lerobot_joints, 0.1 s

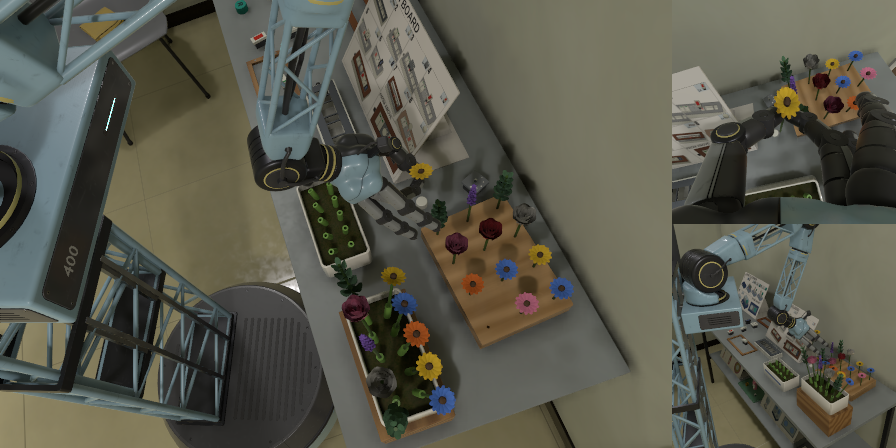R joints -24 68 4 135 11 -73 106, 562 224 271, 74 21 -64, 10 -97 -20, 0, tips 0 -12 175, 30 100 174, 0 10 178, -30 100 174. Torso joints 885. Camera 568 -251 1094, -16 42 -90, 99 4 -16
{"j1.pos": -24.4, "j2.pos": 68.4, "j3.pos": 4.1, "j4.pos": 134.6, "j5.pos": 10.7, "j6.pos": -73.2, "j7.pos": 105.6, "grip.pos": 0, "thumb_x.pos": 0.0, "thumb_y.pos": -12.3, "thumb_z.pos": 175.5, "index_x.pos": 30.3, "index_y.pos": 100.4, "index_z.pos": 173.8, "middle_x.pos": 0.0, "middle_y.pos": 10.3, "middle_z.pos": 177.9, "ring_x.pos": -30.3, "ring_y.pos": 100.5, "ring_z.pos": 173.7, "t1.pos": 885.1}

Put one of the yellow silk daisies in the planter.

{"j1.pos": -25.8, "j2.pos": 71.1, "j3.pos": 8.8, "j4.pos": 135.0, "j5.pos": 22.4, "j6.pos": -76.6, "j7.pos": 109.6, "grip.pos": 0, "thumb_x.pos": 0.0, "thumb_y.pos": -7.7, "thumb_z.pos": 173.8, "index_x.pos": 30.3, "index_y.pos": 100.2, "index_z.pos": 173.8, "middle_x.pos": 0.0, "middle_y.pos": 2.6, "middle_z.pos": 175.0, "ring_x.pos": -30.3, "ring_y.pos": 100.2, "ring_z.pos": 173.8, "t1.pos": 885.0}
